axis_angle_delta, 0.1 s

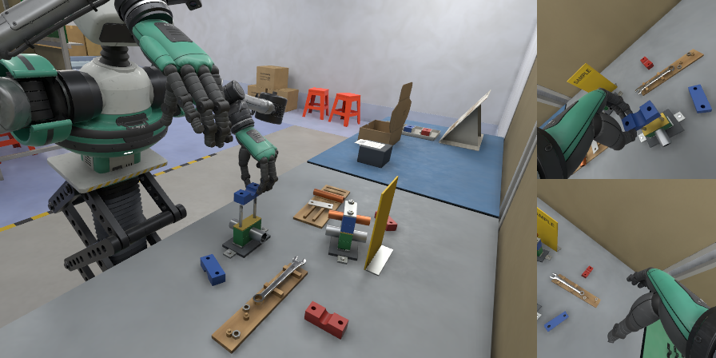R 556 -175 360, 0 0 -100, 100 0 0, 96, tips 15 -12 123, 21 106 124, 4 106 125, -13 107 122, -28 104 102. L 485 75 151, -1 0 -100, -100 1 1, 24, tips 15 -26 124, 23 -66 125, 6 -65 125, -10 -42 56, -22 -42 51. Base. Camera 889 -473 483, -51 76 -42, 81 58 6

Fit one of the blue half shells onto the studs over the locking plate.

right position: 0.0 0.0 0.0; thumb: 0.0 0.0 0.0
left position: 0.2 0.0 -0.7; rotation: 0.11 -0.40 -0.91 1.7; gripper: 1.0; thumb: 0.2 -2.3 -0.7; index: -0.2 1.3 -0.4; middle: 0.0 1.1 -0.4; ring: 0.0 0.0 0.1; little: 0.1 0.1 0.1
base: 0.0 0.0 0.0
